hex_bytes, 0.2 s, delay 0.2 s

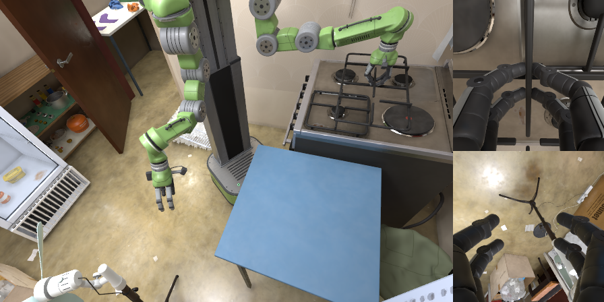R -351 771 426, -10 93 -36, 21 -33 -92, 69, tips 18 -43 147, 18 42 147, -18 42 147, -18 -42 147. L 548 703 893, 1 100 0, -92 1 40, 1, tips 19 8 145, 18 -8 146, -18 -8 146, -18 9 146. Base. Camera 1659, -12 76 63, 99 16 0

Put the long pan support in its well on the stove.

80080080080080080072880080080080080080080080080080080080076B89A80781880C9BCFFF800800800800800800800800800800800800800800800
